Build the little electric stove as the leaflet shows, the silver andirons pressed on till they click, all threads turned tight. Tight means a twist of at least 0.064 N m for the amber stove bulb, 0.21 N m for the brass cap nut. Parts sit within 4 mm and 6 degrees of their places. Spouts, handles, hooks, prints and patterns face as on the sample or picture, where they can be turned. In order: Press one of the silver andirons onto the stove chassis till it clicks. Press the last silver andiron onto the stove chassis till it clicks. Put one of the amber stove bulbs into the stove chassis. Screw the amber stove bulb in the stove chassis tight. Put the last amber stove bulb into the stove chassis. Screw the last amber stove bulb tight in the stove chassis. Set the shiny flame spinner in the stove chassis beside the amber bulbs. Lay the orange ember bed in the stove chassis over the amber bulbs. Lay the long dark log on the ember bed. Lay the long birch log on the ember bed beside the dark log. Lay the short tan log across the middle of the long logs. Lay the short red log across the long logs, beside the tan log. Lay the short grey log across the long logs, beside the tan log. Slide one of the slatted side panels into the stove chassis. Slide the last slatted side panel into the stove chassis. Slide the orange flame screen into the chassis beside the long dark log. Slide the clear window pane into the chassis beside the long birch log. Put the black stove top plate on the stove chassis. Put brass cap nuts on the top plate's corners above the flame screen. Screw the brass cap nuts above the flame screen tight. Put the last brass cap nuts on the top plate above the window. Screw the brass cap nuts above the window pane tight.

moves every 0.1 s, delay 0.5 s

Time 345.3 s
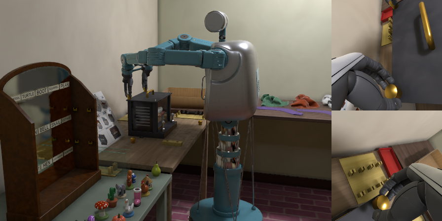C513 R465602862505598480476520595030t515524624i524568625m506568625e530529883 L445602794508598480540478411029t517476624i525431626m507431625e487540722

R500500498500445500500 L500500498500444500500
R500500499500446500500 L500499499500445500500
R501501499500447500500 L501501499500446500500e501501532
R500500499500447500500 L501501499500447500500
R501500499500446500500 L501500499500446500500
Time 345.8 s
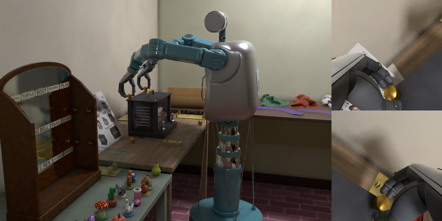C513 R465602861520598493408521533034t515522624i524571625m506571625e538530896 L445602794521598496596479483034t515478624i524428626m507429625e488531726

R502500498500444500500e485516484 L502500499500445500500
R502501499500443500500 L502500499500445500500
R502500499500443500500 L502500500500445500500
R502501499500450500500t500505500i500496500m500495500 L502500500499451500500t500495500i500506500m500505500
R501500499500462500500 L502501500499463500500
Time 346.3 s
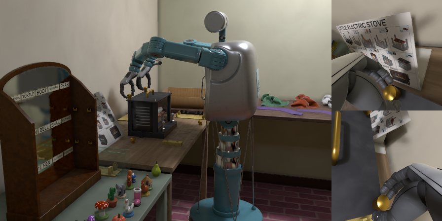C513 R465602861517598512420521443034t515522624i524571625m506571625e540539900 L445602794515598515568479570034t515478624i524428626m507429625e488531741

R501500500501476500500t500505500i500496500m500495500 L501500500500477500500t500495500i500506500m500505500
Rt500504500i500496500m500495500 L500500500500490500500t500495500i500506500m500505500
Rt500499500i500496500m500495500 Li500501500m499500500
R500500501500500500500i500496501m500500499 Lt500497499i500502499m499502499
Ri500498500 Lt501492498i499504498m499504498
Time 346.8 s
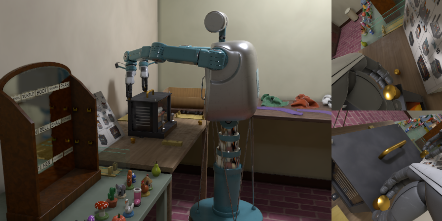C513 R465602861500598520502520402032t515523624i524570625m506570625e530546887 L445602794496598521481479596032t515477624i524430626m507430625e490539756

Rt500506499i499499499m500496498 Lt501488496i499507497m500507497
R500500501500502500500t500509499i499498499m500494499 L500500501500502500500i499507498
R499500501500510500500t500508499m500495499e505496508 L500500500500510500500t501488497m500507498e500492495
R499500501500521501500i499496499m500495499 L499499500500521500500i499507499
R498501501501536500500t501508498m500494498 L498500500500536500500
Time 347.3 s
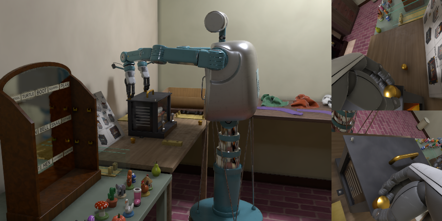C513 R466602861496598520523520405025t516525624i524565626m506565626e528547882 L445602793492598519461480590024t515473625i524435626m506433626e491541759

R497501501500549500500t501510498i499495499m500493498e521493531 L498500500501548500500
R497500502500556500500t501511497i499495498m500492497 L498500500501554500500
R498500502500557501500t500512496i499494498 L497500501500556500500
R498500502500555501500e516481517 L498500502500555500500e497487470
R499500503499554501500t500512497 L498500502501554500500
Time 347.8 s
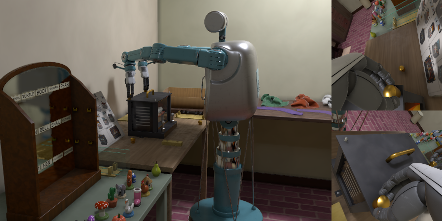C513 R466602861498598520509521403022t515528625i524565625m506565625e530546886 L445602794495598520475480595021t516471624i524436625m506435625e490539758

R499500503499554500500 L498500501501553500500
R499500503500554500500e500477495 L498500501500553500500e499496470
R500500503500555500500 L499500502500553500500
R500500503500556500500 L499500502500554500500
R500500503500556500500e487487480 L499500502500555500500e500509475
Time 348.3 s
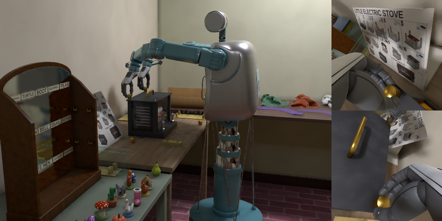C513 R465602861516598514427521435022t516528624i524565625m506564625e539540899 L445602794513598516561480576021t516472624i524437625m506435625e488532743

R501500502500556500500 L500500502500556499500
R501500502500556500500t500510497i499495499 L500500501500555499500t499487496m500504498
R502500502500555500500t499508498i499496499m499494498e483499473 L500500501501554499500e499516491
R502500501500554500500t500510497 L500500501501553500500
R502500501500553500500t500512497i499496499m500493498 L500500501500553500500
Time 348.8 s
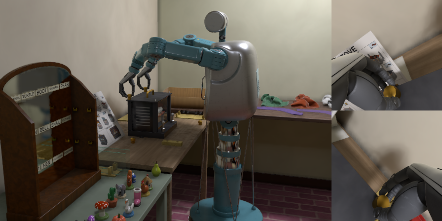C513 R465602861520598495405521524022t516528624i524565625m507564625e539530896 L445602794521598498598479493021t516472624i524437625m506436625e488531728

R502500500500554500500t500513497i499495499e484518477 L500500500500554499500
R502501500500555499500 L500500500500555499500
R502501500500548499500 L500500500500548499500
R501500500500535500500i500496499 L500500501500536499500t497488497m500504499
R500500500500515500500t501506499i500498500m500497499 L499500501500515499500t498494499i499503499m500502500e500500514
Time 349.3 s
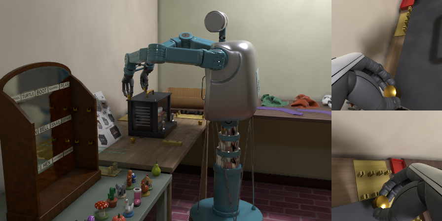C513 R465602862506598480468521592022t515527624i524564625m506564625e531528884 L446602794510598482548479415021t516472624i524437625m506436625e488538721

R499501500500493500500t501500500i499500500m499500500 L499500501500493500500t500501500i500501500m499500500
R498501501500472500500t500499500i499501500m500501500e506490512 L498500501499472500500t500501500i500499500m500499500
R498500501500455500500t500498500i500502500m500502500 L497500501499455499500t500501500i500498500m500498500
R498500500500447500500t499498500i500502500m501503500 L497500500500447499500t500502500i500498500m500497500e503485476
R498500500500446500500t499497500i500504500m500504500 L498500500501446500500t500503500i500497500m500496500
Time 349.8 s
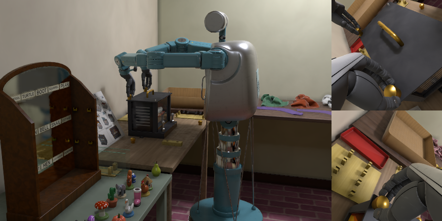C513 R466602862490598482549521585022t515527624i524564625m507563625e525536873 L446602794493598481467479408021t517472624i524436626m506435625e486546731

R498500500499447500500t500497500i500505500m500506500e516490526 L499500500501446500500t500504500i499494500m500496500
R498500499499447500500 L499500499501446499500t499503499i499495499e503477498
R498500499500446500500t500499500 L499500499500446499500t499501500i499498500
R499499499500445500500 L499499499500445500500
R500501499499445500500 L500501499500443500500m500499500
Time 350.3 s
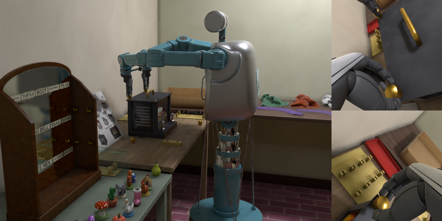C513 R465602862500598480500520598027t515524625i524566625m506566625e528532880 L445602794503598479516479404026t517475625i525433626m506433625e487542724

R499500498499445500500t500501500 L499500499500443500500e500491524
R499500498500445500500 L499500498500444500500t499500500
R500500498500445500500 L500499498500445501500e501495529
R501501499500446500500 L501500498500446501500
R501500499500446500500e498518500 L501500499500446500500
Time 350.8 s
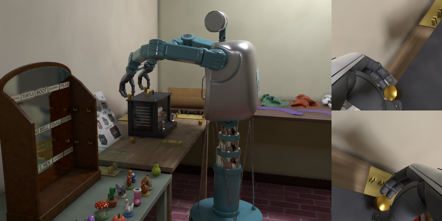C513 R465602861517598489419521556035t515522625i524571625m506572625e536530893 L445602794519598490588479458034t516478624i524429626m506429625e488532724

R501500499500446500500 L502501499500446500500
R501500498500445501500 L502500499500446500500
R502501499500444500500 L502501499500445500500e503514531
R502500500500443500500 L502500500500444500500
R502500499500447500500t500505500i500496500m500496500e478504467 L502500500500448500500t500496500i500506499m500503500
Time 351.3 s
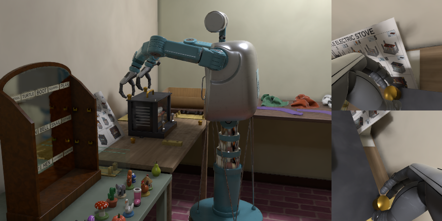C513 R465602861520598507409521464034t515522625i524571625m506572625e540538900 L445602794518598511583479551034t515478624i524429626m506429625e488529738

R501500499500458501500t500506500i500495500m500495500 L502500500500460500500t500495500i500507499m500504500
R501500500501472501500t500506500i500495500m500495500 L501500500500473500500t500495500i500506500m500504500
R501500500501486500500t500506500i500495500m500495500 L500500501500486500500t500495500i500504500m500504500
R500500500t500500499i500494500m500495500 Lt500496500i500499500m500504500
Rt500503499i500499500m500499500 Lt500499500i500502500m501500500
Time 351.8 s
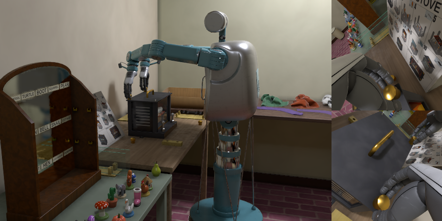C513 R465602861505598520480521404034t515523625i524571625m506572625e533546892 L445602794501598521503479598034t515478624i524429626m506429625e489535753

Rt500509497i499497498m500498498 L500501500t501495499i499505499m500502499
Rt501515496i499496498m500496497 Lt501491497i499507498m500504498
Rt501515496i499494498m500494497
Lt501492498
hold
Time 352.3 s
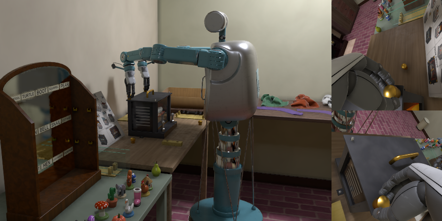C513 R466602861495598520523520405023t515527625i524565626m506566626e528546883 L445602794492598519460479589024t515472625i524434626m506433625e491540759

Li499505499
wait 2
R499500500500510500500 L500501500500510500500
R499500500500522500500 L499501500500522500500
R498500500500537500500 L498500500500537500500e496485484
R498500501500548500500e521492532 L497501500500549500500
R498500501500555501500 L497501500500555500500
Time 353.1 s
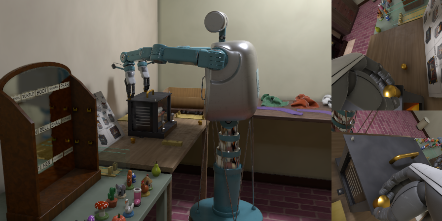C513 R466602861495598520522521405022t515529624i524565625m507566625e528547883 L445602794492598519461479590022t515472624i524435625m506434625e491540759

R498500502500556500500 L498501501500555500500
R498500502500555500500e515481516 L498500501500554500500t500491497i499505498e497487470
R498500502500554500500 L498500501501553500500t500489497i499506498m500504499
R498500502500554500500 L498501501501553500500t500488497
R499500503500554500500 L498500501500553500500e499497470
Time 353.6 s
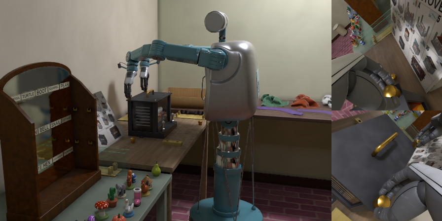C513 R465602861507598520467521408022t515529624i524565625m507566625e533545892 L445602794504598520518479596022t516472624i524436625m506434625e489535753

R499500503500555500500 L498500501500554500500
R500500503500556500500 L499500501500555500500
R500500503500557500500e488487482 L499501501500555500500e501507473
R500500503500557500500 L499501501500555500500
R501500503500556500500 L499500501500555499500
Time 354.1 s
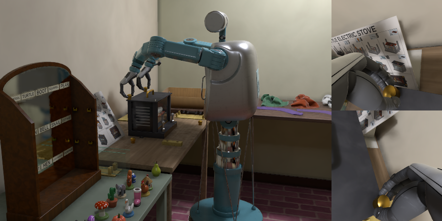C513 R465602861521598506405521476022t515529624i524565625m507566625e540536900 L445602794519598508589479539021t516472624i524437625m506435624e488530737

R501500502500555500500e483499474 L499501501500554499500
R501500502500554500500 L499501501500553499500t498487497
R502500502500553500500 L499500501501553500500e497519507
R502500501500554500500 L500500500500554499500
R502500501500555499500 L500501500500554499500
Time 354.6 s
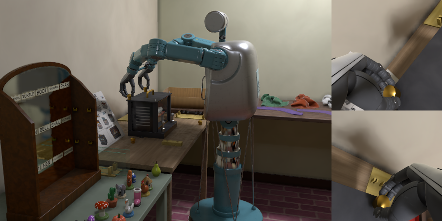C513 R465602861515598486428521566022t516529624i524565625m507565625e536529892 L446602794517598488582479447021t516472624i524437625m506435625e488532724

R502500500499549499500 L499501501500548499500
R501500500499537500500t500513497m499496499 L499501501501536499500t497489497
R501500501500516500500t500506499i500497500m500498500 L499501501500516500500t498495498i499503499m500502499
R500500501500493499500t501500500i500501500m501500500e501495501 L498501501500493500500t499500500i499500500m500499500e500496497
R499500501499472499500t501499500m500501500 L497500501500471499500t500501500i500499500
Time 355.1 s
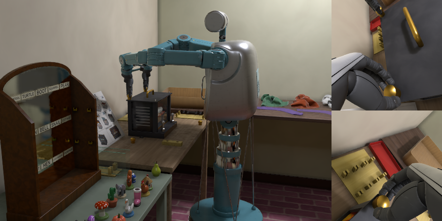C513 R465602861496598480513520597022t516528624i524565625m507565625e528531879 L446602794500598478503479402021t517471624i524436625m506435625e487541724

R498501501499456500500t500499500i500502500m500502500 L497500501500455499500t500501500i500499500m500498500
R498501500499447500500t499499499i500503500m500503500e514486526 L498500501500447499500t500502500i500499500m500497500e503483477
R499500499499444500500t499498499i500504500m500504500 L499500500500445500500t500503500i500497500m500496500
R499500498499445500500t499497499i500505500m500504500 L499500500501446500500t499504500i500496500
R498500498499446500500 L499500500501446500500m500498501
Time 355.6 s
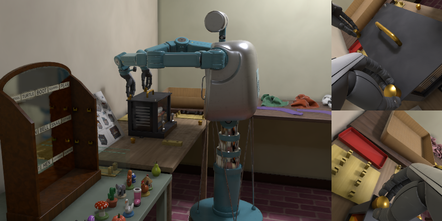C513 R466602862491598482543520588024t516526625i524564625m507565625e525535872 L445602794493598480473479406024t517473625i524434625m506434624e486545731

R498500498499446500500t499499500m500502500e516497525 L499500499501446499500t499501500i500498500m500498501
R499500498499445500500 L499500498500445499500t499500500e501481515
R499500498500444500500 L499500498500444500500
R499500498500444500500t500501500 L499499499500443501500
R500500498500445500500e510514516 L500500499500443500500e501495528
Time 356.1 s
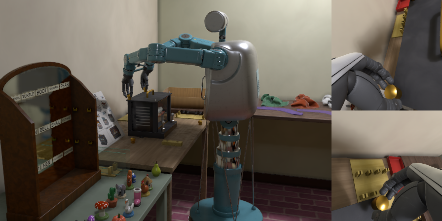C513 R465602862509598482455520587033t516522624i524570625m507570625e531529885 L445602794512598483559479422032t517477625i524430625m506430625e488537722

R500500499500446500500 L500500499500445500500
R500500499500446500500 L501500499500446500500e501500533
R501502499500446500500 L501501498500447500500
R501501499500446500500 L501500499500447500500
R501500498500445500500e487516486 L502500499500446500500
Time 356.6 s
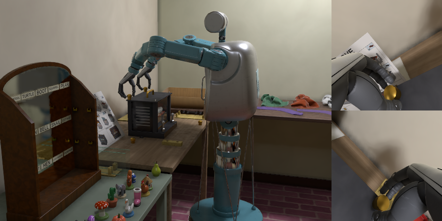C513 R465602861521598498403521510034t515522624i524571625m507571625e539531897 L445602794521598501598479506034t516478625i524429625m506429625e488529729

R502500498500444500500 L502500499500444500500
R502500499500443500500 L502500499500444500500e504515531
R502501500500447500500t500503500i500496500m500497500 L502501500499448500500t500495500i500504500m500504500
R501500499500458500500t500504500i500495500m500496500 L502500501499459500500t500494500i500505500m500505500
R501500500501472500500t500504500i500495500m500496500 L501500500500473500500t499494500i500505500m500505500
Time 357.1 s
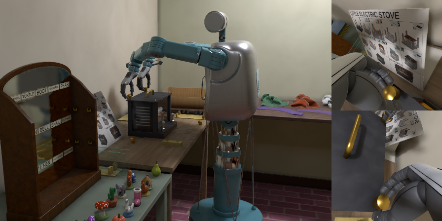C513 R465602861514598516436521426034t515522624i524571625m507571625e539541899 L445602794511598518550479584034t516478625i524429625m506429625e488530744

R501500500501486500500t500504500i500495500m500496500 L500500500500487501500t499495500i500505500m500505500
Ri500495500m500496500 L500500500t500498500i499505500m500501500
Rt500499500i500495500m500496500 L500500500500500500500t501496499i499502500m500503499
R499500501500500500500t500502500i499498500m500499500 Lt501491497i499503498m500505497
Rt500508498i499497499m499498499 Lt501489496i499504498m500506497
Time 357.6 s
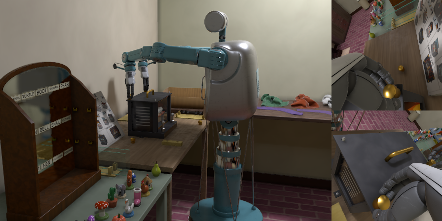C513 R465602861497598520515520403028t515525624i524567625m507568625e529547885 L445602794494598520467479592026t516473625i524433625m506432626e491538758

Rt501514497i499495498m499496498 Lt501491497m500505498
Ri499493498m499495498 Lt501490498i499505499
Rt501513497i499492498m500494498 Lm500506499
R500500500
Rt500512497 L500499500
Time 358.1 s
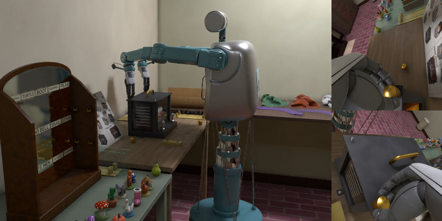C513 R466602861496598520523520405024t515526624i524564626m507565625e528547882 L445602794492598519461479590022t515472624i524435625m506434625e491539759

Rm500494498 Lt501489497
hold
Lm499506498
Li499506499
Lt502488497m500507498
R500500500501507500500 L500499500500507500500
R499500500501517500500 L499499500500517500500i499506498m500507497
R498500501500532501500e513495525 L498499500500532500500t501487496
R498500501500546501500 L497499500500545500500t500487496e497480478
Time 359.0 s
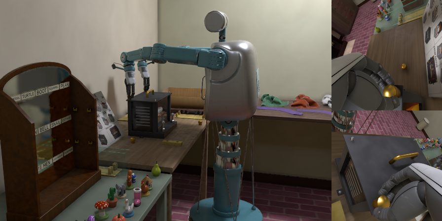C513 R466602861496598520523520405021t516528624i525564626m506565625e528547882 L445602794492598519461479590022t515471624i524435625m506434626e491539759

R498500501500554500500 L497499500500553500500
R497500502500556500500 L497499500500555500500
R498500502500556501500e516482519 L497499501501555500500
R498500503500555501500 L497499501501554500500
R499500503500554501500e508476505 L498499501501553500500e498490469
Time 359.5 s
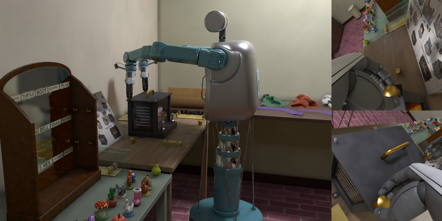C513 R465602861502598521491521403021t515528624i525564626m506565625e531546888 L445602794499598521493479598021t516471624i524435625m506435625e490537756

R499500503500554500500 L498499501501553500500
R499500503500554500500e497477491 L498499502500554500500t499486496
R500500503500555500500t502512497i498492497 L498499502500555500500
R500500503500556500500 L499499502501555500500e500507472
R501500503500557500500 L499499502501555500500
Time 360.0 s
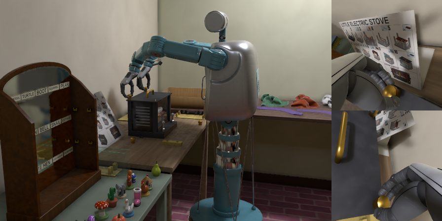C513 R465602861519598510414521454021t515528624i525564626m506565625e540539900 L445602794517598512577479560021t516472624i524436625m506435625e488529742

R501500503500556500500 L499499502501555500500
R502500503500555500500e482499474 L499499501501554499500
R502500502500554500500 L499499501500553499500
R502500501500554500500t505513497 L500499501500553500500t496486496m500504499e497519504
R502500500500554499500 L500499501501554500500
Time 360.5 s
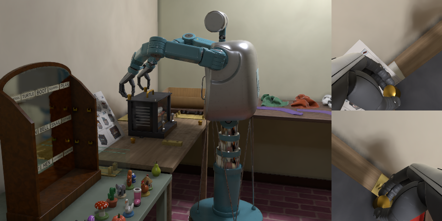C513 R465602861518598490413521545021t515528624i525563625m507565625e538529895 L445602794520598493593479470021t516472624i524436625m506435625e488530727

R501500500500555499500t510513497m500497499e484512471 L500499501501555499500t492487496
R500500499500551500500 L500500501500551498500
R499501499500540500500 L501501501500541499500
R500501500500523500500t506508498i499495499m500498499 L502501501500524499500t497492498i500505499m500502499
R500501500500502500500t499502500i500499500m500498500 L502501501500502499500t503499500i500502500m500499500
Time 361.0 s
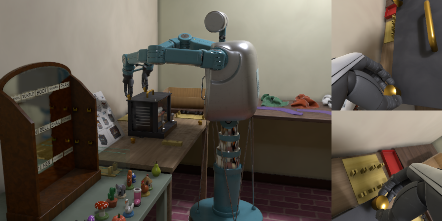C513 R466602862502598479489521597020t510528624i525563625m506562624e530529883 L446602794505598479528479406020t521471624i524436625m506436625e487539722

R499501500500482500500t497500500i500501500m500499500 L501501501499482499500t504501500i500500499m500498500e501494490
R498501500499465500500t497499500i500502500m500500499 L499501500499465499500t504501500i500499500m500497501
R497501500499459500500t498499499i500503500m500502499e509487517 L498500500500459500500t504501500i500498500m500497501
R496500500499466500500t499498499i500503500m500502500 L497500500501466500500t502502500i500497500m500496500
R496499500500478500500t501496500i500506500m500506501 L497500500501477500500t500504500i500496500m500495500
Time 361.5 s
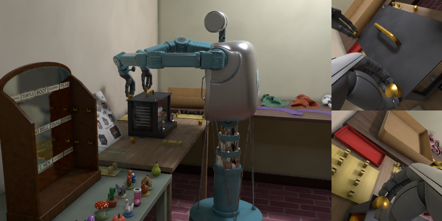C513 R466602862489598483551520583021t513527624i525562625m507564624e524534872 L445602794492598481464479409021t515471624i524433626m506437624e486545732

R498500500500489500500t503497500m500507501 Lt498504500
Rt504498500i499504500m500505501 L499500500500496500500t497502500m500497500
hold
Rt502500500
Rt502502500i500499500m500498500 Lt499497500i500502500m501501500
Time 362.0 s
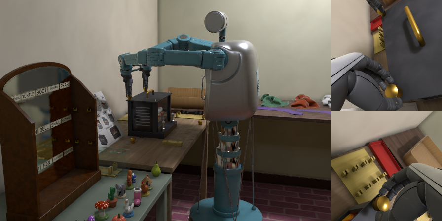C513 R465602862500598479500521598027t510524624i525566625m506566624e527530878 L445602794503598480517479404028t519475625i524431625m506433625e487542724

Rt501505500i500496500m500495500 Lt499494500i500505500m501504500
Rm500495500 Lt500494500
Ri500496500m500495500 Lt500494500i500505500m500504500
Rt500498500i500496500m500495500 Lt500500499i500505500m500505500
Ri500496500m500499500 Li499500500
Ri500496500 Lm500505500
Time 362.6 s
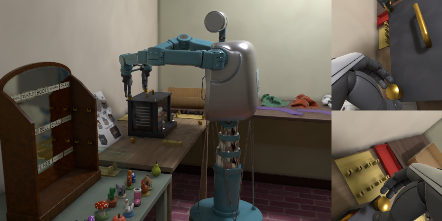C513 R465602862501598479494521598034t514522624i524571625m507571625e528530879 L444602794505598480523479405033t516477625i524429625m506429625e487541723

Ri500495500 Lt500499500m500505500
Ri500495500 Lt500500501m500505500
Rt501503500i500499500m500498499 Lt500498500i500502500m500501500
Rt502517496i499493497m499491497 Lt501488497i500506499m499504498
Rt503528491i498488495m499486494 Lt502482495i499508498m499506497
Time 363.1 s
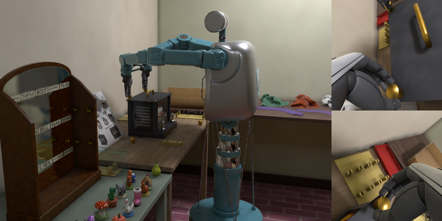C513 R465602862501598479494521598026t515524624i524565625m507565626e528530879 L444602794505598480523479405025t515475624i524434626m507436625e487541723

Rt502523493i498489496m499489496 L501500500500501500500i499508497
R501500500500505500500i498489496m500488495 L501500500500505500500t502481494i499510497m500507497
R501500500500511500500 L502500501500511500500t502477492i499512496m500508496
R502500500500515500500t503525492i497487496m500486495 L502500501500515500500t503475491i498514496m500510495
R503500500500516500500t504529490i497486495m499485494 L503499501500516500500t502472489i498515495m499510495e498501509
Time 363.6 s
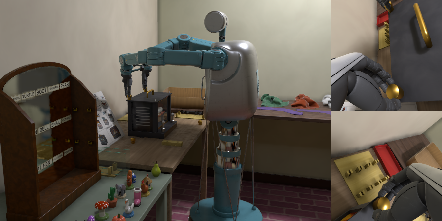C513 R465602862501598479494521598022t515526624i524561625m506564625e528530879 L444602794505598480523479405022t515474624i523435626m507440625e487541723

R503500500500516500500t506532487i497485494m499483492 L504499501499516500500t502469487i498518494m499511494
R504500499499515500500 L505499501499516500500m499510495
R504500499499516500500 L505499501500516499500
R505500499500516500500t508532487 L505500500500517499500t500470488
R505500498500516500500 L506499500499517500500
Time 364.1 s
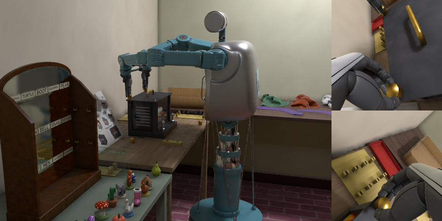C513 R465602862499598480507520598020t513527624i524560625m507564625e527531878 L444602794502598480511480403018t516472624i524435625m506442624e487542724

R505500498499516499500 L506499500499516500500
R505500498499511499500 L506500499499512500500
Rt510532487m497481492
hold
hold
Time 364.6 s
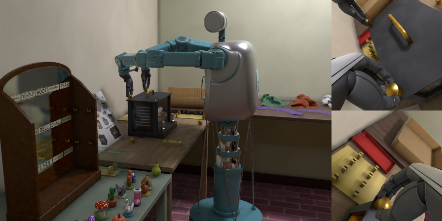C513 R465602862492598481533520592019t512528624i525559625m508565625e526533875 L444602794496598481484480403017t517471624i524435625m505444624e486544728

Rt506520494i497492497m499489496 Lt499481494i498511497m500506498
Rt500504499i500499499m500498499 Lt500497499i500502499m500501499
Rt499499500i500501500m501501500 Lt500501500i500499500m500499500
Rt499499500i500501500m500502500 L505500499t500501500i500499500m500498500
Rt499499500i500501500m500502500 Lt500501500i500498500m500498500
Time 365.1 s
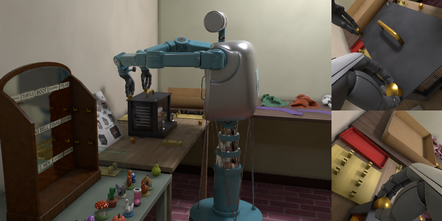C513 R465602862490598482546521586019t513528624i525559625m507564625e525534873 L444602794493598481470480407017t517471624i524435625m505444624e486545731

Rt499498500i500501500m500502500 Lt500502500i500497500m500498500
Rt500495500i500507500m500505500 Lt500504500i500495500m501491500
Rt502496500i498509500m499503500 Lt500504500i500497500m501489500
Rt502499500i498509500m499502500 Lt499503500i500499500m502488500
Rt502501500i498503500 Lt499500500m502495501
